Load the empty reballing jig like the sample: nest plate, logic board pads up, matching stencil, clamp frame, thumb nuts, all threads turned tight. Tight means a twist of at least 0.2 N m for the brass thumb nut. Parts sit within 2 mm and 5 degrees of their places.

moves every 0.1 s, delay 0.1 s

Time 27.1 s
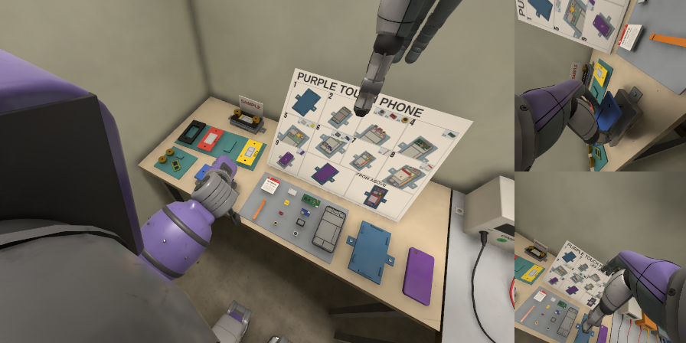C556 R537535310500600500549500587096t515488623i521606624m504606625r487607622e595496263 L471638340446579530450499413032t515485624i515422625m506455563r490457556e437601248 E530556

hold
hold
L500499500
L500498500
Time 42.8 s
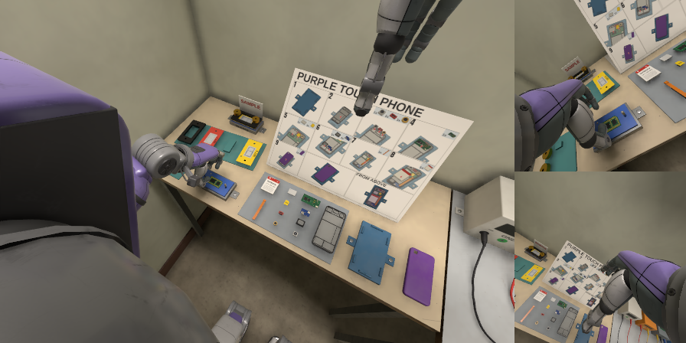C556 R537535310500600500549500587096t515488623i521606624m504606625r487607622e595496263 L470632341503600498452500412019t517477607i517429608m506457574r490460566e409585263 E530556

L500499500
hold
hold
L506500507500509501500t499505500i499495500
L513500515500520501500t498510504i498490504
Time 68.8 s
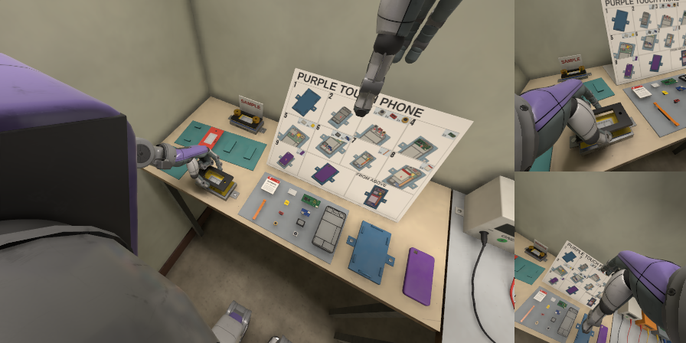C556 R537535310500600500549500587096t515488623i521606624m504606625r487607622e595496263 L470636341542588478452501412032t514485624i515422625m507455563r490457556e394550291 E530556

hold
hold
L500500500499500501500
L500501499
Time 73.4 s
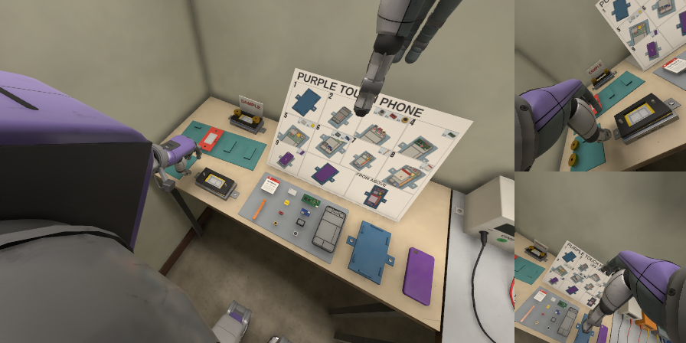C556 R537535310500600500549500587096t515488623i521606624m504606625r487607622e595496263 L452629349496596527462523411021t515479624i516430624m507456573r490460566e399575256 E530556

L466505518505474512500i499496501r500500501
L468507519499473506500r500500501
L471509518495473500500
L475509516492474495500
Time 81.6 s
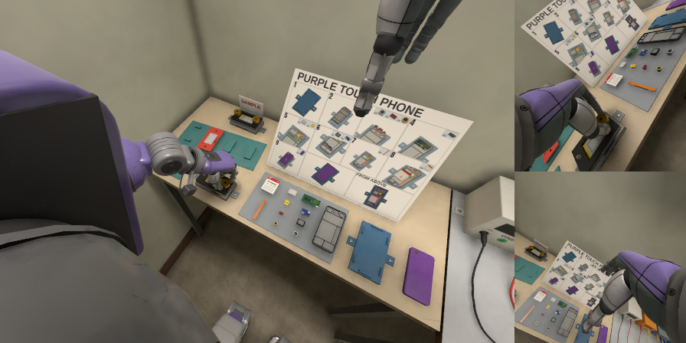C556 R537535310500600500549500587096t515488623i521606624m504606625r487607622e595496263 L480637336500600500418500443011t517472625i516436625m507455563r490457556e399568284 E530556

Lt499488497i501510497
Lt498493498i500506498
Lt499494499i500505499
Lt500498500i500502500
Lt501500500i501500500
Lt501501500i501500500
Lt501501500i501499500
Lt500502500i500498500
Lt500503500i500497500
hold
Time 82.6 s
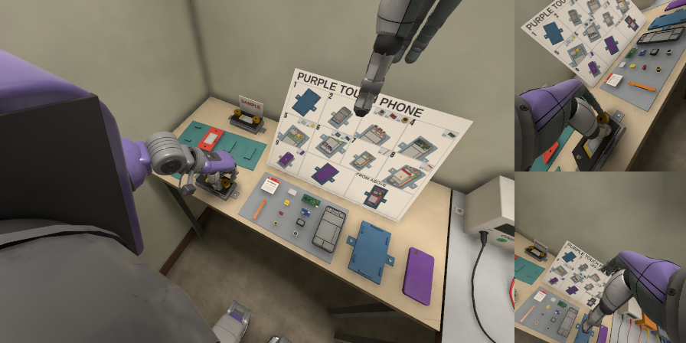C556 R537535310500600500549500587096t515488623i521606624m504606625r487607622e595496263 L480637336500600500418500442015t517475625i516433626m507455563r490457556e399568284 E530556

Lt499501500m500501504r500502504
Lm500502507r500503506
Lt498499499m500502508r500502507
Lm499500506r500501506
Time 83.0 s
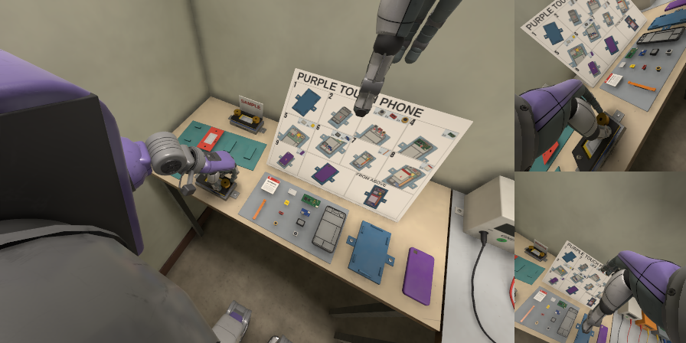C556 R537535310500600500549500587096t515488623i521606624m504606625r487607622e595496263 L480637336500600500418500442018t516477625i516431626m507457568r490459560e399568284 E530556

L500500499i499500500m499499504
L503501494m500500502r500500503
L508501491500499500500m500500502
L514500497r500500501
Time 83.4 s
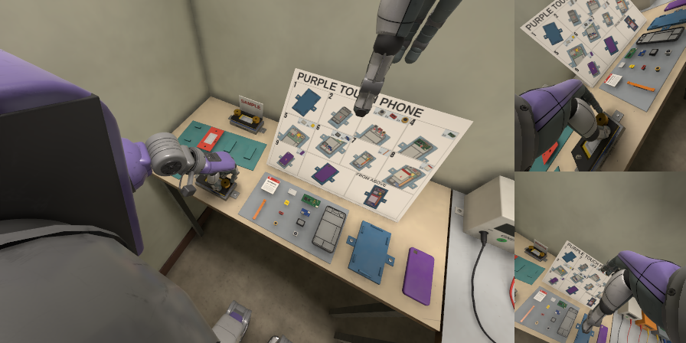C556 R537535310500600500549500587096t515488623i521606624m504606625r487607622e595496263 L480637335500600500418500442017t515476624i515431626m506457573r490460565e400568283 E530556

L516499506
L507500510
L496500510
L491500511t498496500
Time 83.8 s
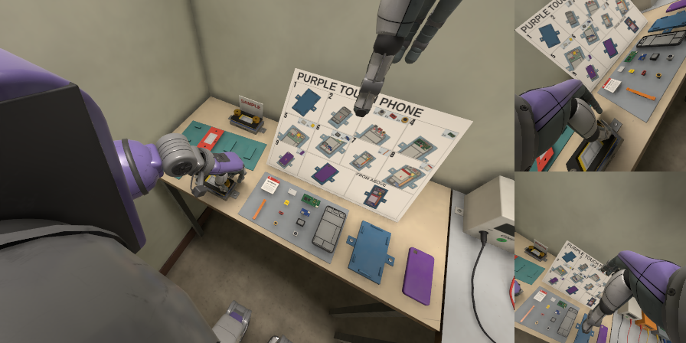C556 R537535310500600500549500587096t515488623i521606624m504606625r487607622e595496263 L485637336500600499419500442021t518479625i515431626m506457574r490460566e403572284 E530556

L490500514t494495500
L492500516t490494499
L491500515t489490499
L482500501t490485498
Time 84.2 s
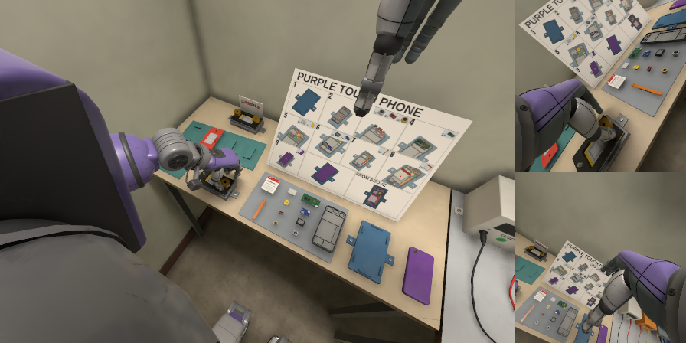C556 R537535311500600500549500587096t515488623i521606624m504606625r487607622e595496263 L482637339500600499419499441027t520485626i515431626m506457574r490460566e402570287 E530556

L474500485t496488498
L485500482t501499500
L500500487t504503500
L508501489t504504501i501503499
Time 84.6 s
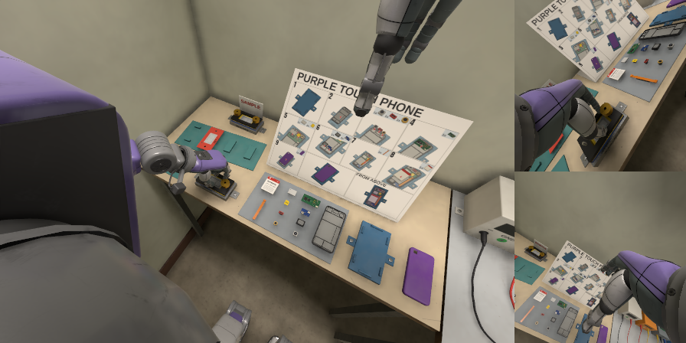C556 R537535311500600500549500587096t515488623i521606624m504606625r487607622e595496263 L475637336500600501419501441015t512472624i514427626m506457574r490460566e397564283 E530556

L510501486i502506499
L508501484t501502500i502510498
L507501487i503513498
L516501501i502514498
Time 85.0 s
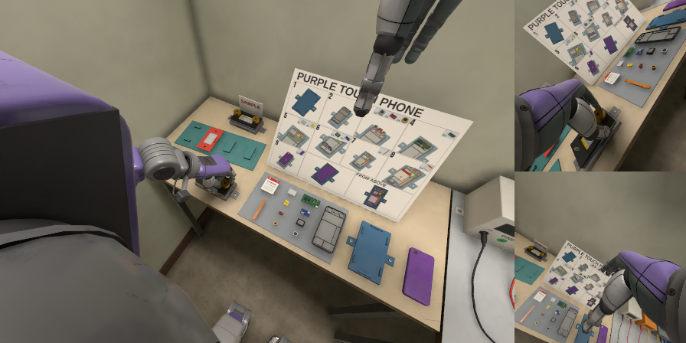C556 R537535311500600500549500587096t515488623i521606624m504606625r487607622e595496263 L478637331500600500419501441020t515475624i514423626m506457574r490460566e397567280 E530556

L526500516i501512498
L516499518i500502500
L500499513i499496501
L492499511t498496500
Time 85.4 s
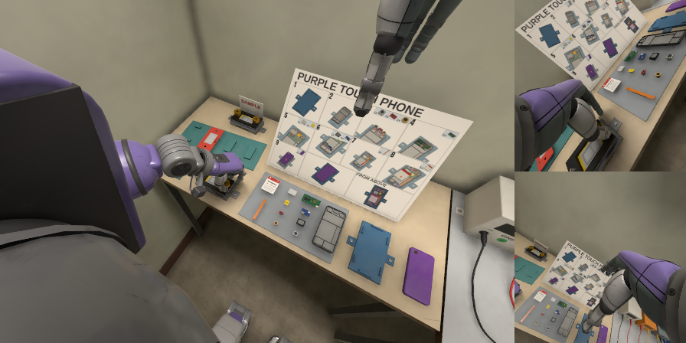C556 R537535310500600500549500587096t515488623i521606624m504606625r487607622e595496263 L485637335500600500419500442018t517479625i516436624m506457574r490460566e403573284 E530556

L491500513t494495500
L492500516t491493499
L491500515t489490498
L483500501t490485497
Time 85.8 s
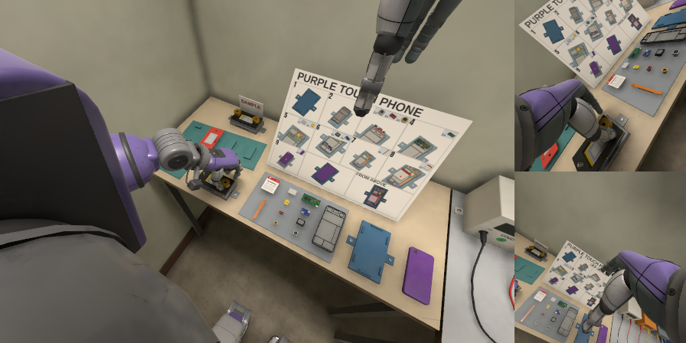C556 R537535311500600500549500587096t515488623i521606624m504606625r487607622e595496263 L482637340500600499419499441026t520485626i515432625m506457574r490460566e402570287 E530556

L474500485t496488498
L484500481t502499500
L501500486t504504501
L509501488
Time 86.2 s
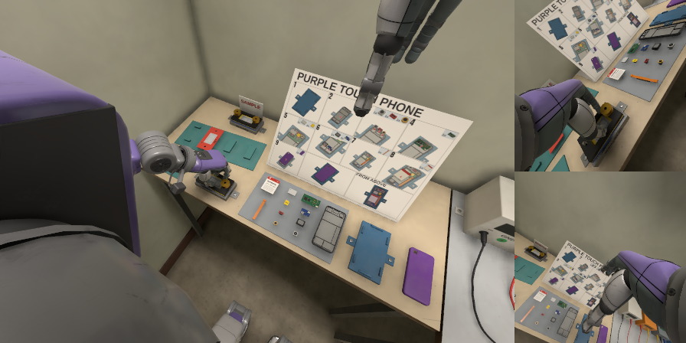C556 R537535311500600500549500587096t515488623i521606624m504606625r487607622e595496263 L474637337500600501419501442013t511471623i515428626m506457574r490460566e396563284 E530556

L510501486
L507501484i502510499
L507501486i503513499
L517501501i502514498
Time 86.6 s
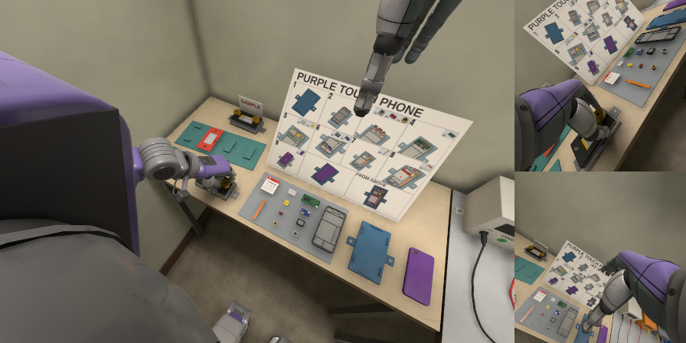C556 R537535310500600500549500587096t515488623i521606624m504606625r487607622e595496263 L478637332501600500419501441021t514475624i514422626m506457574r490460566e397566281 E530556

L526501516i501512498
L516500518i500501500
L500499513i499496501
L491499511
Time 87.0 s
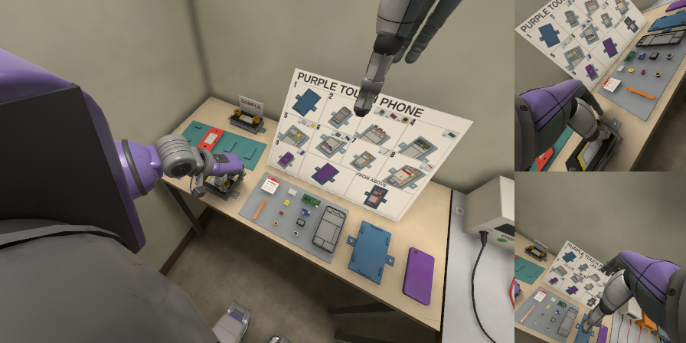C556 R537535310500600500549500587096t515488623i521606624m504606625r487607622e595496263 L485638335500600500419500442018t517479625i516436624m506457574r490460566e403573284 E530556

L490500513t495495499
L492500516t492493499
L494499517t490490499i500499500
L498499511t492486498
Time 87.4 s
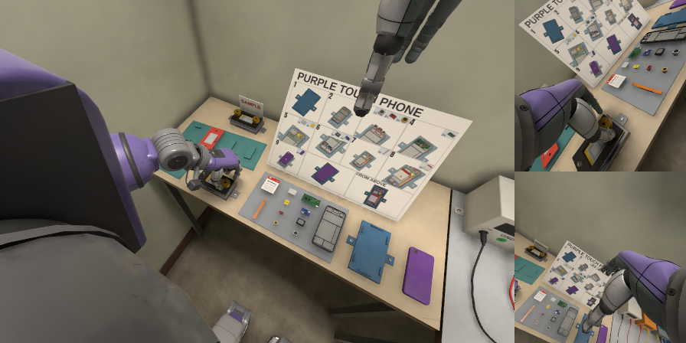C556 R537535311500600500549500587096t515488623i521606624m504606625r487607622e595496263 L482638340500600499419500441026t519485625i515432625m506457574r490460566e402570287 E530556

Lt497488498
Lt501498500
Lt503503501
L497500498t504504501
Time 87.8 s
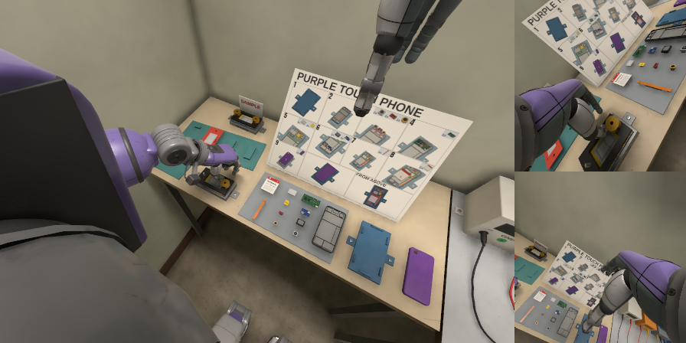C556 R537535311500600500549500587096t515488623i521606624m504606625r487607622e595496263 L481637342500600500419500442013t512472624i515431625m506457574r490460566e402569288 E530556

L485501489t504504501
L475501480t503504500
L485500482500501500500t501502500
L501500487
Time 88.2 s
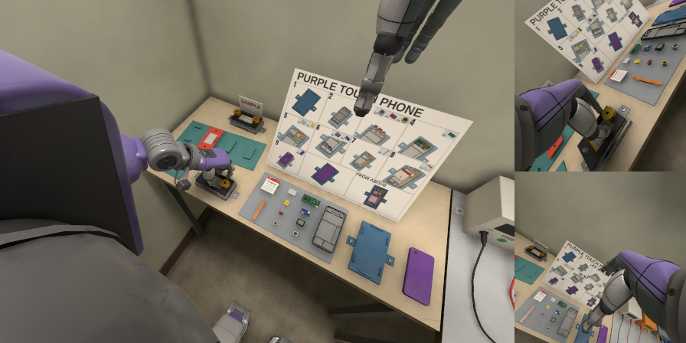C556 R537535310500600500549500587096t515488623i521606624m504606625r487607622e595496263 L475637337500600500419500442017t516476625i515431625m506457574r490460566e397564285 E530556

L509501488t499499500
L510501486i501508499
L507501484i502511499
L507501486i503514498
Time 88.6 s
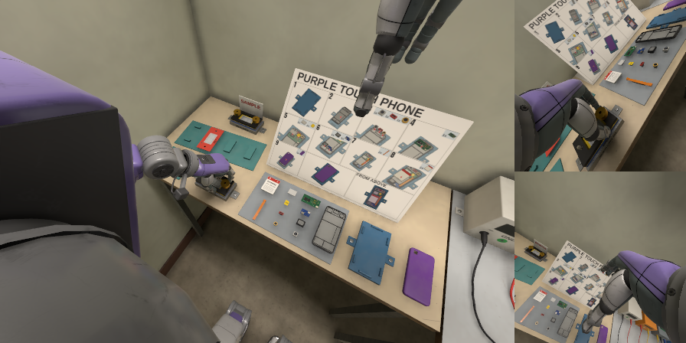C556 R537535310500600500549500587096t515488623i521606624m504606625r487607622e595496262 L477637332501600501418501442022t515476624i513422626m506457574r490460566e397566281 E530556

L516501502i503516498
L526501517i501512498
L517500519i499500500
L500499512i499495501
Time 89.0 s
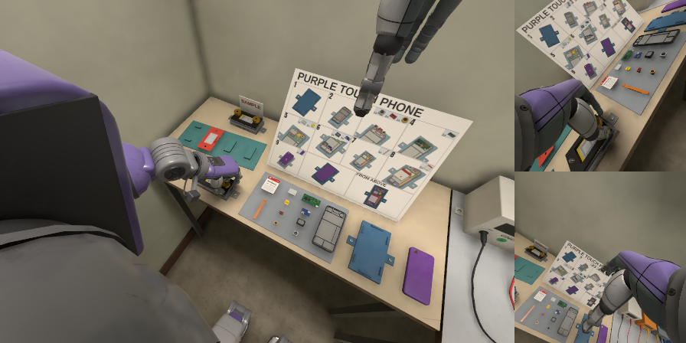C556 R537535310500600500549500587096t515488623i521606624m504606625r487607622e595496263 L484638334500600500418500442014t515476624i516436624m506457574r490460566e402572284 E530556

L492499511i499494501
L490499513t495495499
L491499516t492495499
L492500515t489491498
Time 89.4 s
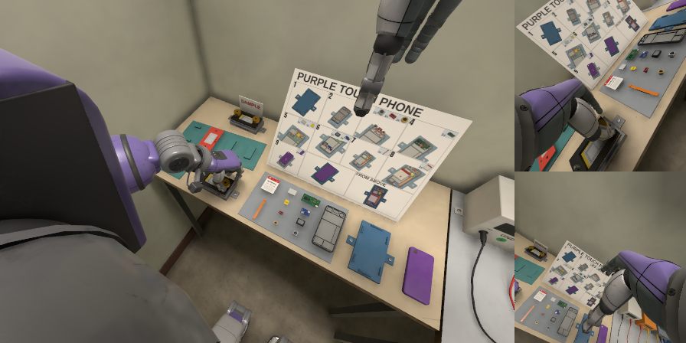C556 R537535311500600500549500587096t515488623i521606624m504606625r487607622e595496263 L483637338500600499418500442023t523482625i515431625m506457574r490460566e402570286 E530556

L483500501t490487498
L474500485t496488498
L485500482t501498500
L501500487t504503501
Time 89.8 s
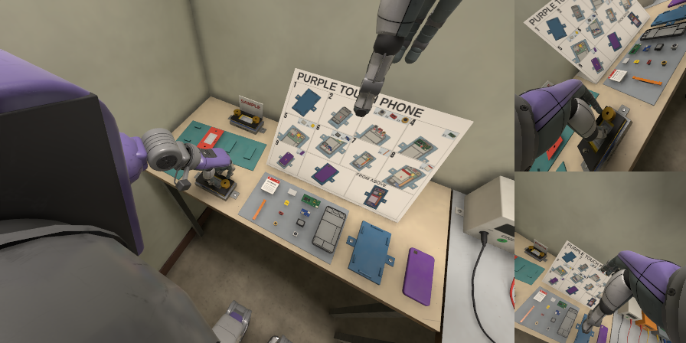C556 R537535311500600500549500587096t515488623i521606624m504606625r487607622e595496263 L474637337500600500418500442014t511472623i515429625m506457574r490460566e396562284 E530556

L508501488i501504500
L509501486i502507500
L507501484i503511499
L507501486i502514498
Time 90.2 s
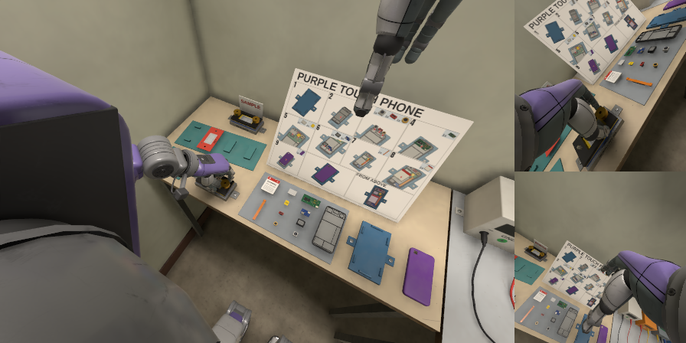C556 R537535310500600500549500587096t515488623i521606624m504606625r487607622e595496262 L477637332500600501418501442021t515475624i514421626m506457574r490460566e397566281 E530556

L517501502i502515498
L526501517i501512498e522527510
L516500518i500501500e515516509
L500499512i499496501e503500506
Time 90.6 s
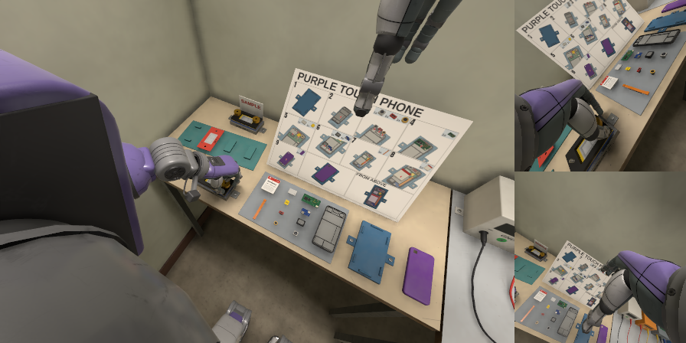C556 R537535310500600500549500587096t515488623i521606624m504606625r487607622e595496263 L484638334500600500418500442014t515475624i516436625m506457574r490460566e402572283 E530556

L492499511i499494501e497493505
L491500513t495495499e497493506
L492500516t491494499e498493508
L491499515t489492499
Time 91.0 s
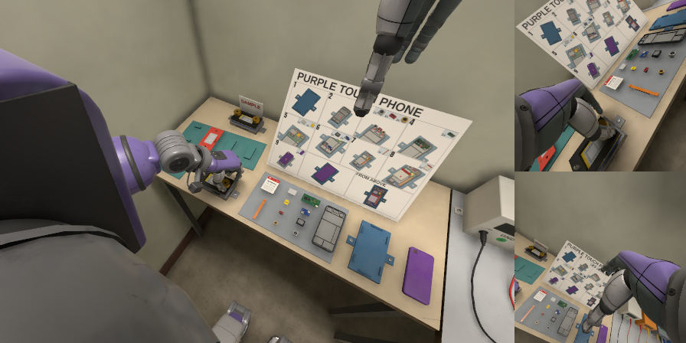C556 R537535310500600500549500587096t515488623i521606624m504606625r487607622e595496263 L482638338500600499418500442024t523483625i515431625m506457574r490460566e402570286 E530556

L482499501t489487498
L474501485t495488498
L485501482t501498500
L501500487t504502501
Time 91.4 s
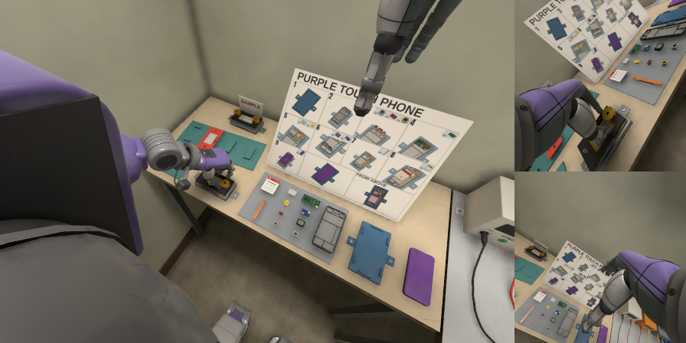C556 R537535310500600500549500587096t515488623i521606624m504606625r487607622e595496262 L475638337500600500418500442014t511473624i515431625m506457574r490460566e397564284 E530556

L508501488t504504501
L509501486i502508499
L507501484i502511499
L507500486i502514499
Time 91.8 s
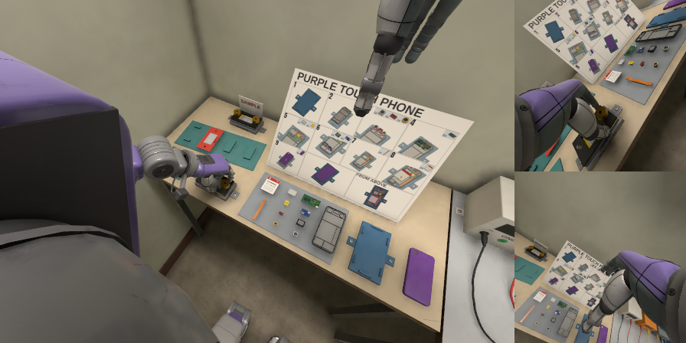C556 R537535310500600500549500587096t515488623i521606624m504606625r487607622e595496262 L477637333500600501419501442021t515475625i513421626m506457574r490460566e397566281 E530556

L517501501i502515498
L526501516i501513498
L517499518i500502500
L500499513i499496501
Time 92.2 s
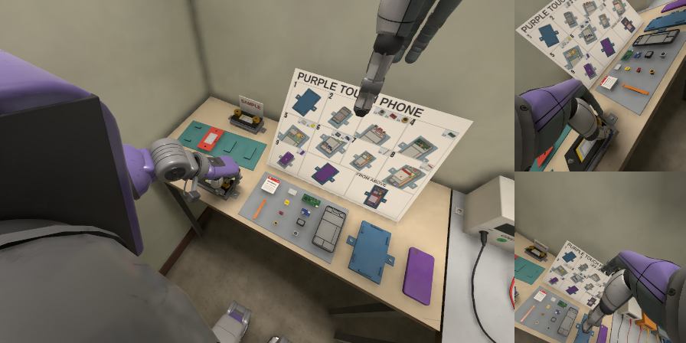C556 R537535310500600500549500587096t515488623i521606624m504606625r487607622e595496263 L485638334500600500418500442015t515477625i516437624m506457574r490460566e403573284 E530556

L491499511i499494501
L491499513t495495499
L492500516t492494499
L494500517t489491498
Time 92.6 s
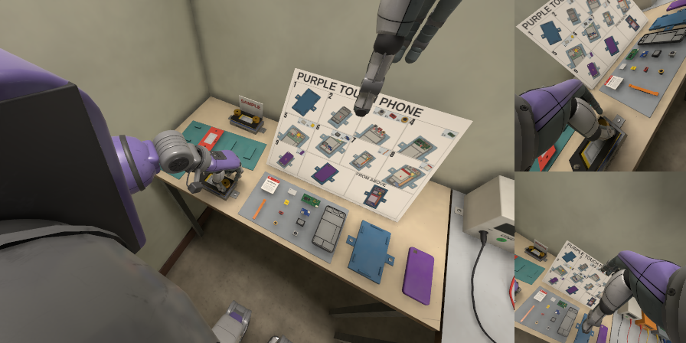C556 R537535310500600500549500587096t515488623i521606624m504606625r487607622e595496263 L482638338500600499418500442025t522484625i515431626m506457574r490460566e402570287 E530556

L498499511501500500500t490486498
L500499504t496487498
Lt499493499
Lt503501500
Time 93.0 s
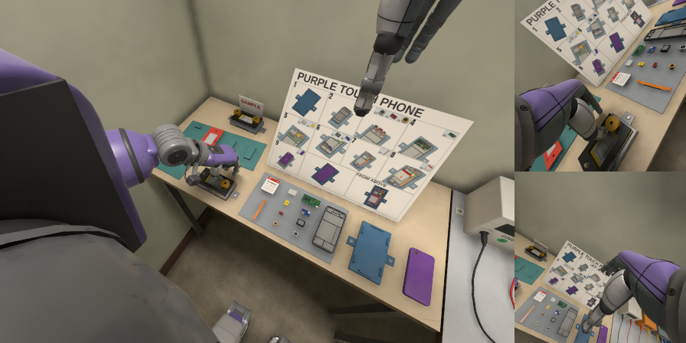C556 R537535310500600500549500587096t515488623i521606624m504606625r487607622e595496263 L481637342500600500418500442013t511471623i515431626m506457574r490460566e402570287 E530556

L497500498t504504501
L485501489t504505501
L475501480t503505501
L485500482t501503501
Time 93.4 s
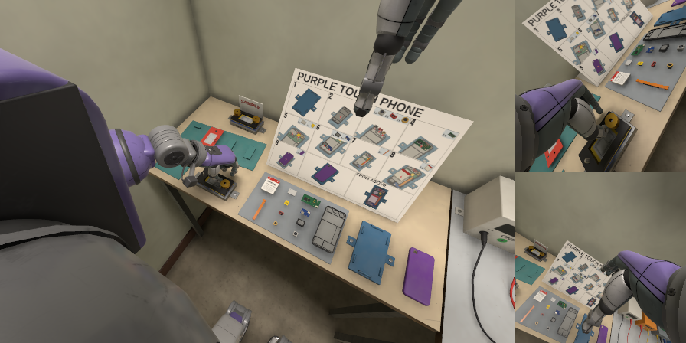C556 R537535310500600500549500587096t515488623i521606624m504606625r487607622e595496263 L478638340500600500418500442015t514474624i515431626m506457574r490460566e400567286 E530556

L500500487t500501500
L508502488
L509501486i502508499
L508501483i502511498
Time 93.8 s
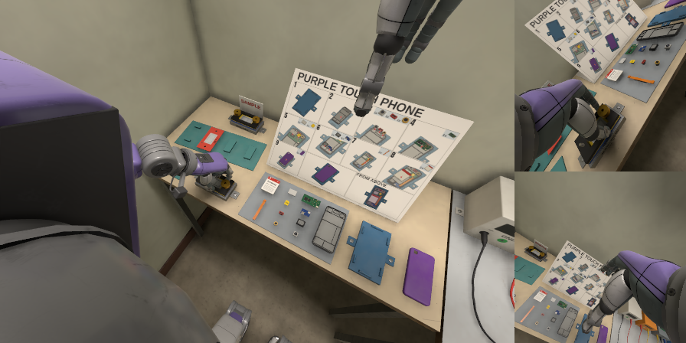C556 R537535310500600500549500587096t515488623i521606624m504606625r487607622e595496262 L476637334500600501419501442022t515476624i513421626m506457574r490460566e397566281 E530556

L507501486i503515498
L516501502i502516498
L526501517i502512498
L516500518i500501500
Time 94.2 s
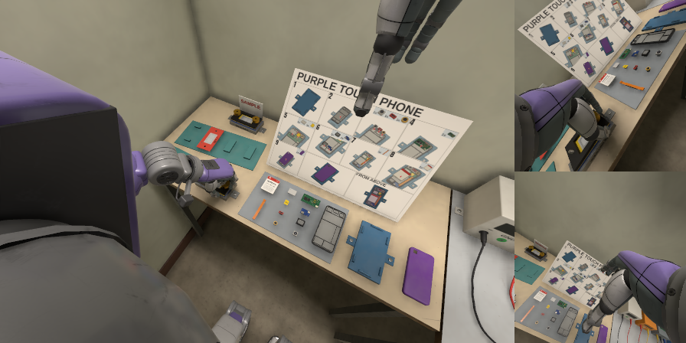C556 R537535310500600500549500587096t515488623i521606624m504606625r487607622e595496263 L481638331500600500418500442016t515476624i516433625m506457574r490460566e399569281 E530556

L500499513500500499500i499495501
L492499511
L491500513t495495500i499496501
L492500515t491494499
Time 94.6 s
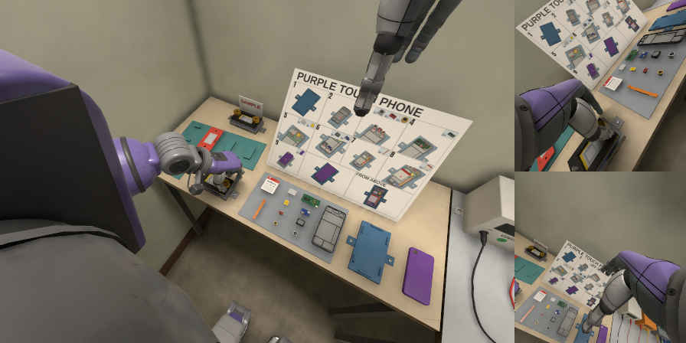C556 R537535310500600500549500587096t515488623i521606624m504606625r487607622e595496263 L483638337501600499419500442020t522480625i516433625m506457574r490460566e402571285 E530556

L491500515t489491499
L483500501t490487498
L475500485t496488498
L485500482t502499500
